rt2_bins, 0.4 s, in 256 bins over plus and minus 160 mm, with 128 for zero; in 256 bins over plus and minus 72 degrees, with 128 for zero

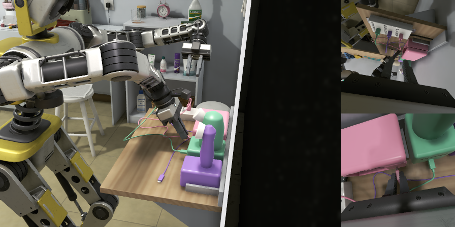R 468 71 858, 50 0 -87, -3 -100 -1, 9. L 460 326 984, -2 -77 -64, 100 -4 1, 27. Base. Camera 590 -914 1438, -15 88 -45, 98 18 2

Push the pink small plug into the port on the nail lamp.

0 140 127 128 128 128 128 255 128 128 128 128 128 128 193 128 128 128
